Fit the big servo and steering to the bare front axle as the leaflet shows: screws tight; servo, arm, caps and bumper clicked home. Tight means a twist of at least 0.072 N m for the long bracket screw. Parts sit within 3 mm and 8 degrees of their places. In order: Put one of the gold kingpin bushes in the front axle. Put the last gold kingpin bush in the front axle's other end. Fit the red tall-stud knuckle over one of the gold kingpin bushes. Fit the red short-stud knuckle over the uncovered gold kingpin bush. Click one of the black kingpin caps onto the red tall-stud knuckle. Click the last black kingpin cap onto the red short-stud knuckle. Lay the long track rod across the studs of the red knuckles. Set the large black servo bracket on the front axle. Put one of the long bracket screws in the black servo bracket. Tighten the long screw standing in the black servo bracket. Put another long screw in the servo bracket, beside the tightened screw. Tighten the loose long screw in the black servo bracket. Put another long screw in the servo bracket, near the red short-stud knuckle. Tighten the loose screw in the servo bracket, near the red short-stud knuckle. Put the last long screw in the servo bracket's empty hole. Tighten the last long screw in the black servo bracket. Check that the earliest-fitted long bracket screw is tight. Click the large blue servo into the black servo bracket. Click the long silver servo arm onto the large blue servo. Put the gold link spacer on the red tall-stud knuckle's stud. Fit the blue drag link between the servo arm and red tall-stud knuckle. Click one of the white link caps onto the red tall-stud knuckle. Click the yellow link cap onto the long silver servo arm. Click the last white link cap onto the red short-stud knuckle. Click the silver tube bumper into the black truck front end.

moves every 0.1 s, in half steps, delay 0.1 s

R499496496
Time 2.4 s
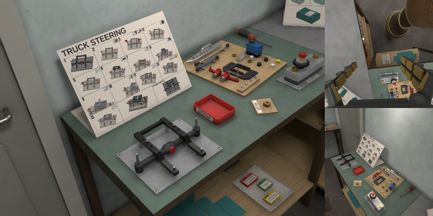C537 R685600477500600500417500445132e656469397

B502499500
B507498500
B514495500
B522493500
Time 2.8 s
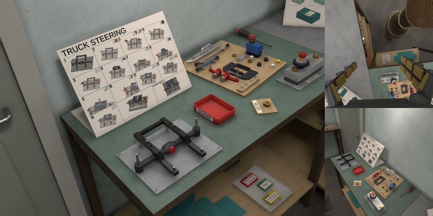C537 R684600479500600500417500445132e655469400

B528491500
B533489499
B537488499
B541487499
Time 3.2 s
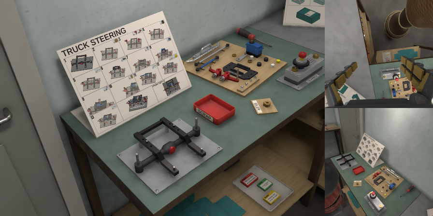C537 R681600491500600500417500445132e652469410

R500496494 B542487500
B542486500
B540487500
B537488499
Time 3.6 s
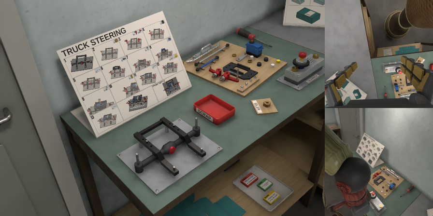C537 R676600509500600500417500445132e647469427

B533489499
B528491500
B522493500
B515495500
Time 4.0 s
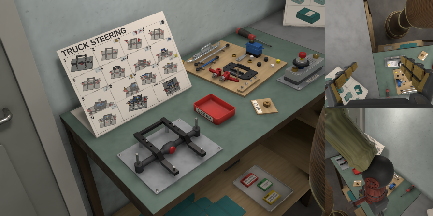C537 R672600523500600500416500445132e643469443

B507498500
hold
hold
hold
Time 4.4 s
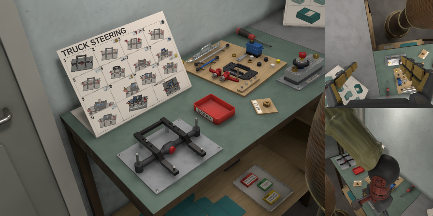C537 R672600524500600500416500445132e642469444

hold
hold
hold
hold
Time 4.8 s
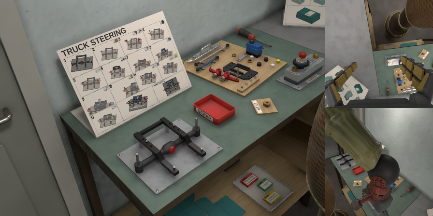C537 R671600525500600500416500445132e642469445

hold
hold
hold
R492500500500496500460
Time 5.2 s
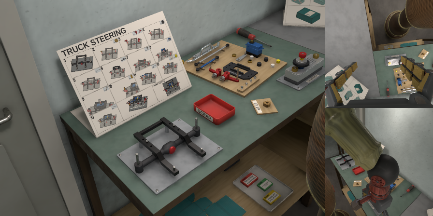C537 R672600524500600500416500445132e642469445

R480504504500490500460
R461512510500480500460
R446518515500472500500
R435522519500466500500
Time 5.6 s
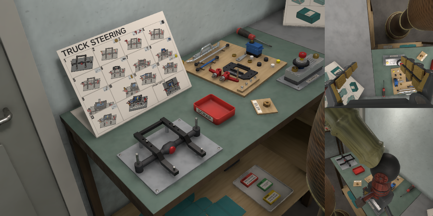C537 R666602527500600500423500437132e641469447

R431522520503464501460
R429522520503462501460
R430524518501462502460
R431524520501462502460
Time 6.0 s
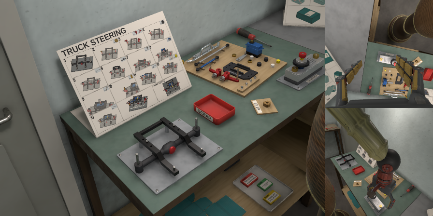C537 R651608532501600500442500418103e637471451

R429524522501462502460
R429524520501462502460
R428526518501462502460
R429524520503462501460
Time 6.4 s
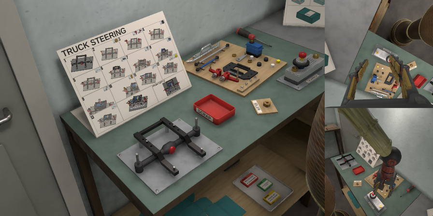C537 R637614537500600499468500405066e632475458

R429524520503462501467
R429522520501462502500
R429522520500462500500
R429524520501462502500
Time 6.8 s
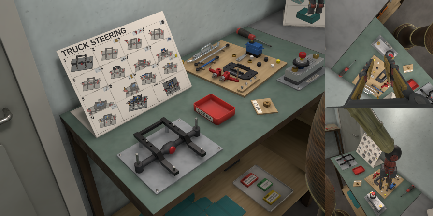C537 R621620542500600500495500400030e626479464

R429524520501462502500
R431524520503462501500
R429524522503462501500
R429524520501462502500
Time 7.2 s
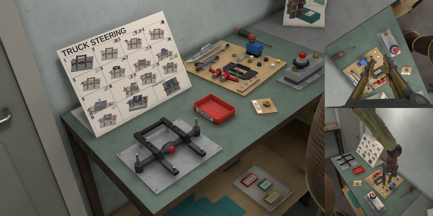C537 R606626547501600500523500403029e618484471

R429524520501462502500
R429524520501462502500
R431524520501462502500
R433524519503464501500
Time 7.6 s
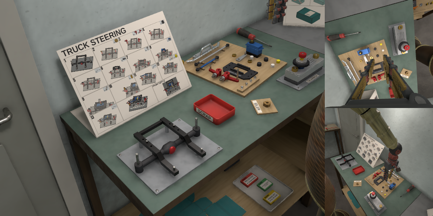C537 R591632553500600499550499413029e610490477

R436526518503466501500
R448530514501472502500
R461534510500478500500
R480534504
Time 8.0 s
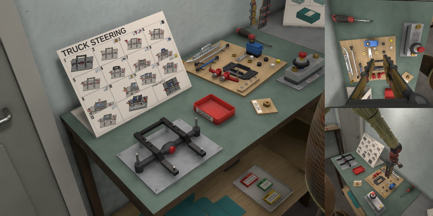C537 R579638557500600499568499427029e603497482

R494526500503496501500
R501516497
R503506497
R501502497
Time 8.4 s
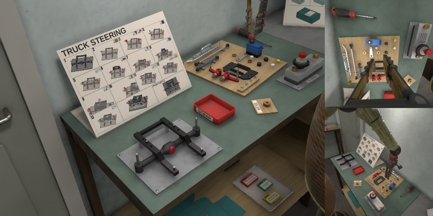C537 R577644557500600500571500429029e601501485

R499500498
R499500498
hold
hold
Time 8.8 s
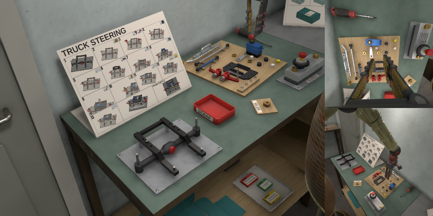C537 R577645558500600500571500429029e601502485

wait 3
R501494496
R501492496
hold
hold
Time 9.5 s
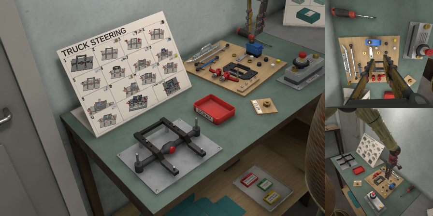C537 R577644557500600500571500429029e601501485

hold
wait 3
R499508498
R497522499
R497542497500502500500
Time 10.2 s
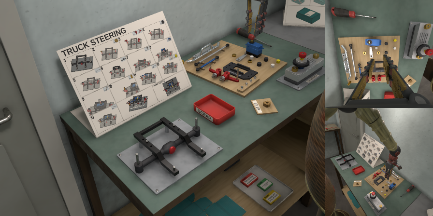C537 R577645557500600500571500429029e601502485

R496554499500502500500
R497562499
R501562497
R503562497
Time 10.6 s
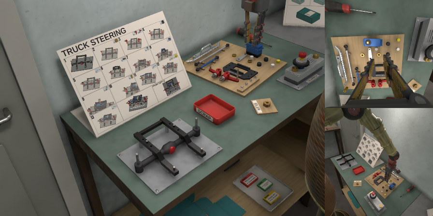C537 R576658558500600500570499429029e599509490

R501560496
R501556496
R499550498
R501536497
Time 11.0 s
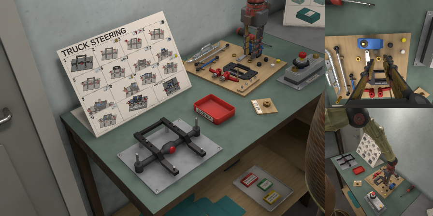C537 R576671558500600500570500429029e597518494

R501524496
R501512497
R501508497
hold
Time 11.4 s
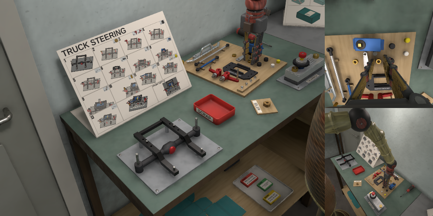C537 R576677557500600500570500429029e597524497

R499498498
R499498498500500500484
hold
hold
hold
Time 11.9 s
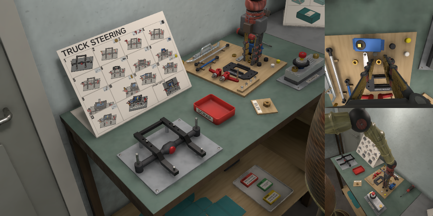C537 R576677558500600500570500429028e597524497

hold
hold
hold
hold
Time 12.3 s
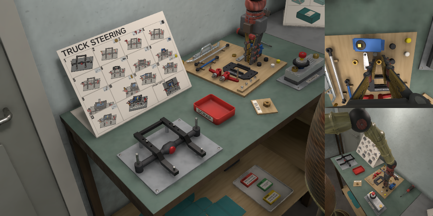C537 R576677558500600500570500429016e597524497

hold
hold
R501482497
R501466497
R499438498
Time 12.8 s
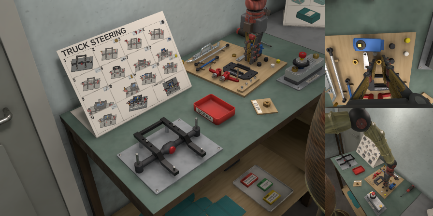C537 R576674558500600500570500429016e597522496

R498418494
R494400489
R489402478
R474416456
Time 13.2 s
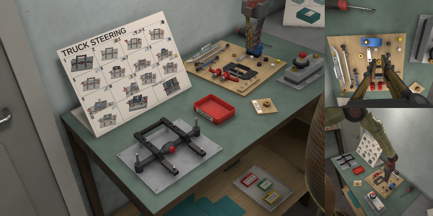C537 R576658556500600501570500429016e598512491

R458436434497502499500
R448460416499504498500
R443478405
R442492401498502501500
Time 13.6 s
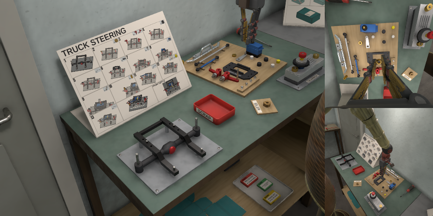C537 R567647542501600501569500427016e595499480

R442496403498504501500
R442498403
R444498402
R445496404499502503500
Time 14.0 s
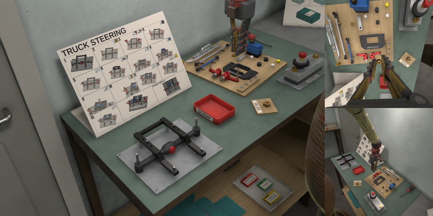C537 R552647519501600501567500426016e586493466

R445498404499504503500
R443496405
R445498404498504501500
R445498404
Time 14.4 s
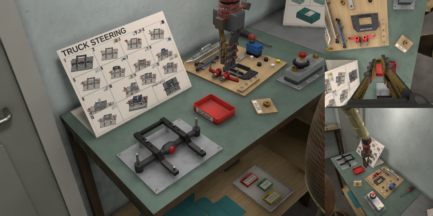C537 R541646501501600501566500425016e581491458

R443498405498502501500
R443496405498502501500
R443496405499504503500
R445498404499504503500
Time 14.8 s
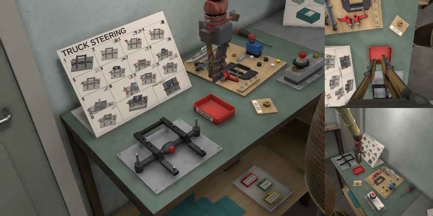C537 R528647481501600501564500423016e574489447

R445498406
R446504410498502501500
R450510415498504501500
R460522433
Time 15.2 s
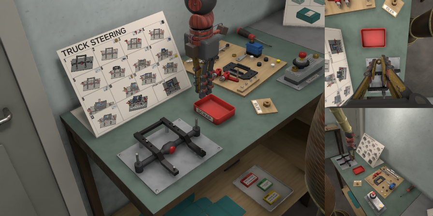C537 R516648462501600501562500422016e567489437

R473530454
R489530478
R498524494
R502514499
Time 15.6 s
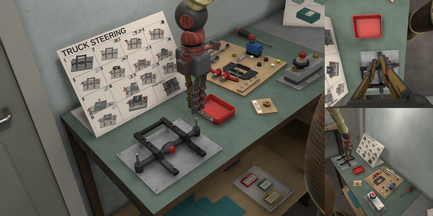C537 R511654453501600500562500421016e560494433

R502508499
R502504499
hold
hold
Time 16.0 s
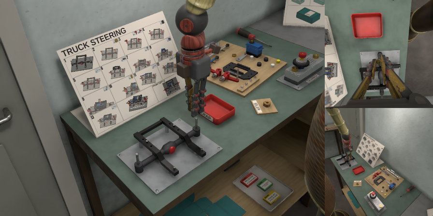C537 R511656453501600500562500421015e559496433

hold
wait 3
R504496501
hold
hold
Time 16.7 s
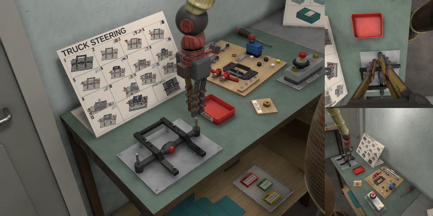C537 R511656454501600500562500421015e559496433

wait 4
R504498499
R506502498
R507506496
R507506496
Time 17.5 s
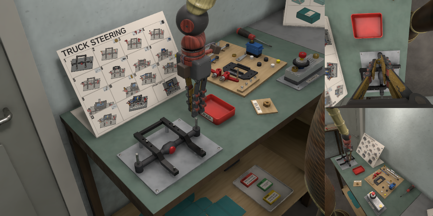C537 R511657454501600500562500421015e559496433

R505506496
R505506496
R505506496
R503508497
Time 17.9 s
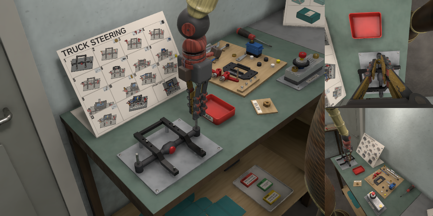C537 R512659453501600500562500421015e558497434

R504508499
R504508499
R504508499
R504508499
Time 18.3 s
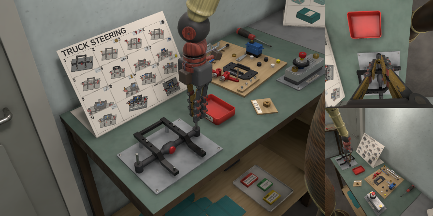C537 R512661453501600500562500421015e556499434

R504506499
R503506501
R503508501
R504508499
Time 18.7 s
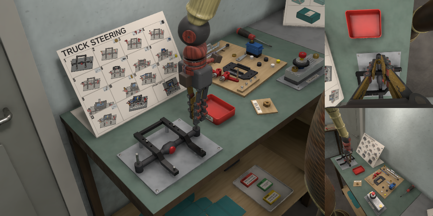C537 R512663453501600500562500421015e555500434

R504508499
R502508499
R502508499
R504508499
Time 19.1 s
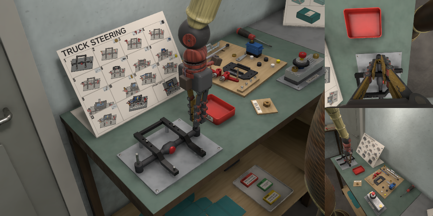C537 R512666453501600500562500421015e554503435

R504506499
R504506499
R503508501
R503508501
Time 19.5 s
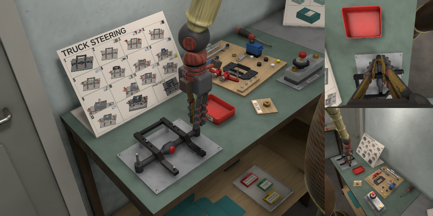C537 R512668453501600500562500421015e553504436

R504508499
R504508499
R504508499
R504506499
